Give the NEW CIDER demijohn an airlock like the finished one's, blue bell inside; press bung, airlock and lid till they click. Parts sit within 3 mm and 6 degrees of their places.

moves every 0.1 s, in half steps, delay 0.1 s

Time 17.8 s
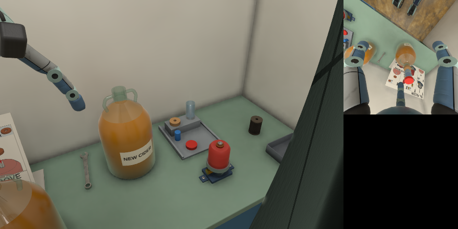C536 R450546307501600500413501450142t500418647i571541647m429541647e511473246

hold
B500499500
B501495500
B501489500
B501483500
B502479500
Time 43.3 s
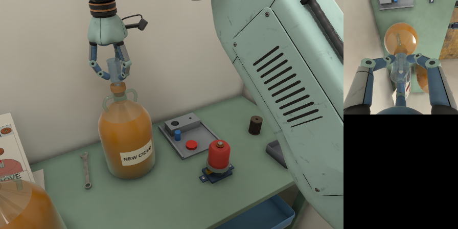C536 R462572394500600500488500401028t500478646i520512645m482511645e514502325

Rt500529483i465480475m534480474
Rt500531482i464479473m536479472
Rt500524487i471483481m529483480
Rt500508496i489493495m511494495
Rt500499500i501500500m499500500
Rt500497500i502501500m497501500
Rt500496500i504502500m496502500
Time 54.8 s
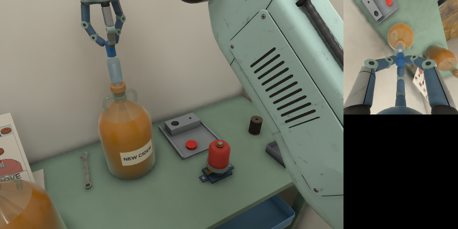C536 R462550394501600501443501418018t500483646i514508646m485509646e514503326

R502508502498500504500
R504516504497500506500
R504516504
R500514502
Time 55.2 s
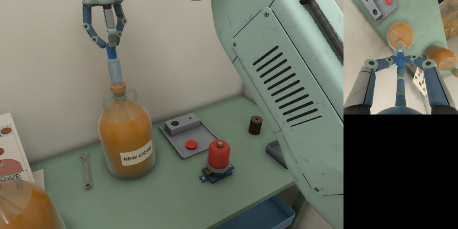C536 R463552394498600499443498418018t500483646i514508646m485509646e515502326

R500516500
R500516500
R500514500
R500514500
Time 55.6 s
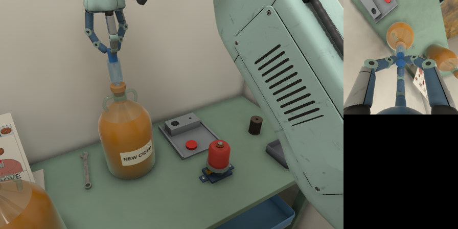C536 R463555394498600499443498418018t500483646i514508646m485509646e515502325

R500514500
R500514500
hold
R500502500
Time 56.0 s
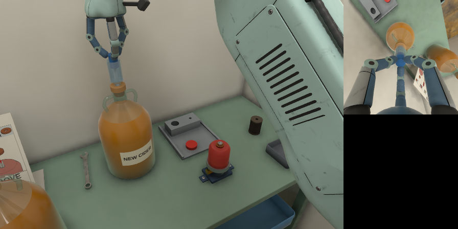C536 R463558394498600499443498418018t500483646i514508646m485509646e515502325

hold
hold
Rt500502499i497498499m504498498
Rt500499500i499500500m501500500
Rt500498500i502501500m498501500
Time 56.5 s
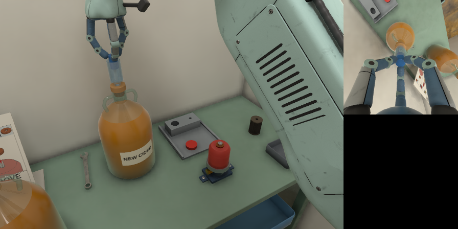C536 R463558394498600499443498418020t500482646i515509646m484509646e516501325

Rt500497500i503502500m497502500
hold
Rm498501500
Rt500499500i502501500m498501500
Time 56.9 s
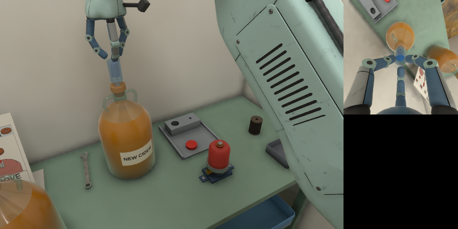C536 R463558394498600499443498418026t500479646i518510646m482511646e516501325

Rt500499500
Rt500499500
hold
Rt500499500i501501500
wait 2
R502484500t500489500i510506500m490506500
R508466501
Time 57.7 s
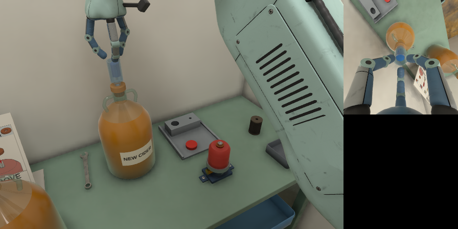C536 R463558394498600499443498418030t500477646i520512646m480512646e516501325

R527462509
R552470516m497502500
R577488522
R594508528
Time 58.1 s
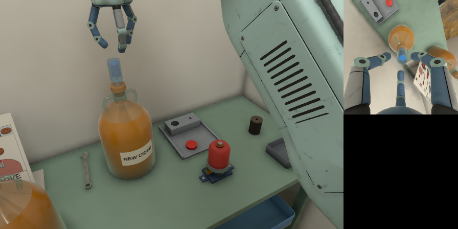C536 R471551396498600499443498418051t500467646i529517646m471517646e521498325

R596530527500500498500
R592548528
R583564525502500498500
R575576522
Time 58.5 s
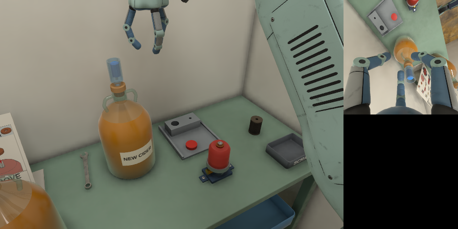C536 R494561403498600499443498418052t500466646i530517646m471517646e530494325

R565584519
R554590516502500498500
R546598513
R540602512
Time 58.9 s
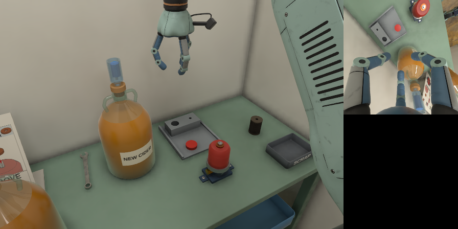C536 R505578406499600500443499418052t500466646i530517646m471517646e534495328

R533602510
R527604509502500498500
R521606506
R517608504
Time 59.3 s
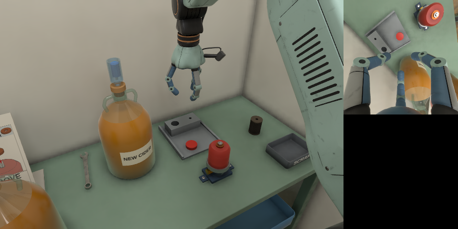C536 R513604408500600500443500417052t500466646i530517646m471517646e534502335

R515610504
R510606503
R506598501
R502586500
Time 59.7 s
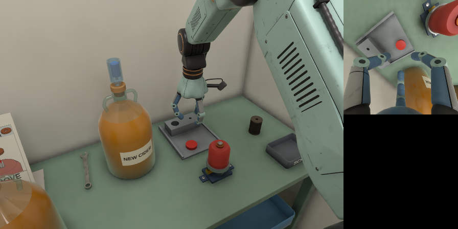C536 R515628409500600500443500417052t500466646i530517646m471517646e532512343

R500566500
R500542500
R500520500
R500506500
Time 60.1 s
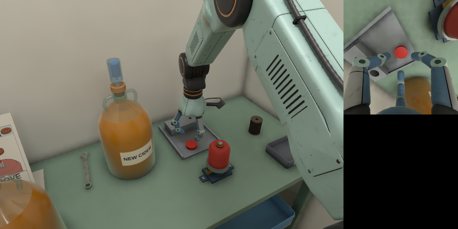C536 R515638409500600500443500418052t500466646i530517646m471517646e531517347

hold
hold
R500518498
R500536498
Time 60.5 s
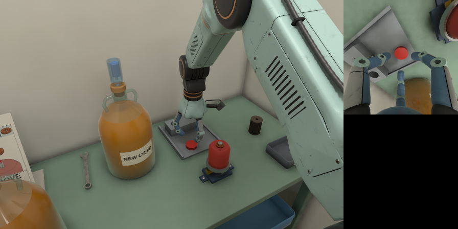C536 R515640409500600500443500418052t500466646i530517646m471517646e531518348

R500544498
R500542498
R500532498
R500520500
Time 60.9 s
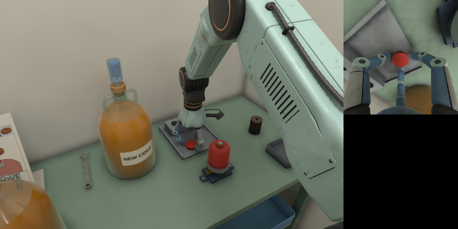C536 R515649409500600500443500417052t500466646i530517646m471517646e530523350

hold
hold
hold
hold
Rt500504500i497498500m504497500
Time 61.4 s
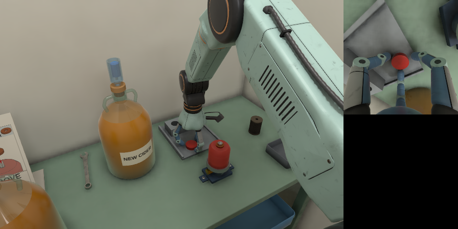C536 R515650409500600500443500418052t500466646i530517646m471517646e530524351

hold
Rt500504500i497498500
Rt500504500i497498500m504498500
Rt500504500i497498500m504498500
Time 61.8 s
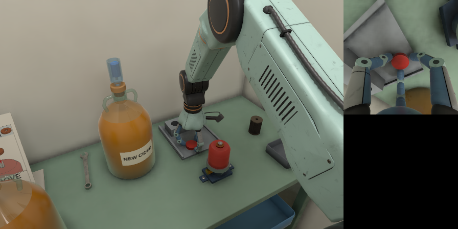C536 R515650409500600500443500418042t500471646i526515646m475514646e530524351

Rt500504500i497498500m504498500
Rt500498500i497498500m499500500
Rt500498500i496498500
Rt500504499i497498499m505496498
Rt500512497i489494496m514492495
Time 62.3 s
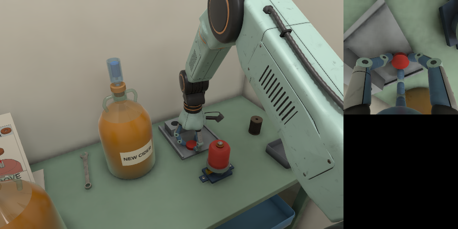C536 R515650409500600500443500418039t500472646i523513646m476514647e530524351

Rt500517494i482490491m521488490
Rt500511496i487492494m515491494
R500494500t500505498i493496497m508495497
R500476500t500503499i497499499m505497498
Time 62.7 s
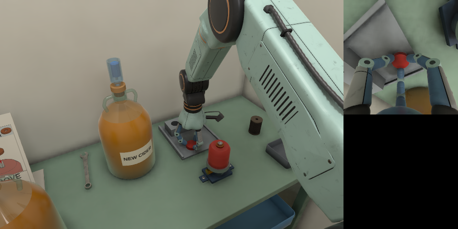C536 R515648409500600500443500417027t500478645i519510644m481510645e530523350

R498450500t500501500m504498499
R498424498t500502499i497499499m505498498
R494406497t500503499i496498499m506497498
R490396497t500505499i494497498m506496498
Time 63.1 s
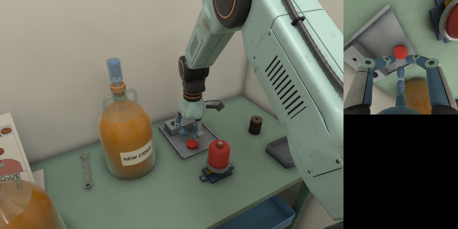C536 R514633408500600501443500418022t500479644i516510644m485509644e531514345

R483394496t500500502i501501503m498501503
R477392495t500500502i501501503m498501503
R471392491t500500502i501500503m499501503
R473414491t500503501i497498501m502499501
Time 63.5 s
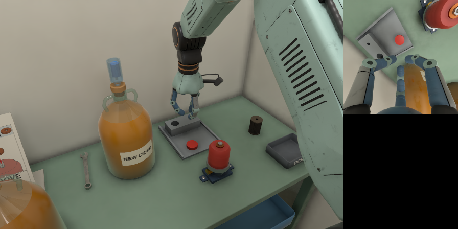C536 R510609407500600501443501418021t500481646i516510646m485508646e532503335

R485456496t500504500i496497500m504498500
Rt500505500i495497500m504498500
R500502502t500505500i495497500m504498500
R500500500t500504500i495497500m504498500
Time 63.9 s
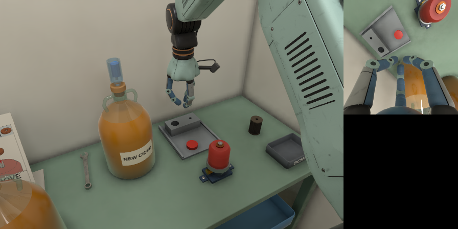C536 R508604407500600500443500418009t500487647i511506647m490506647e532501333

Rt500505500i495497500m504497500
Rt500505500i495497500m504497500
Rt500505500i495497500m505497500
R502508502t500489500i511506499m490506500
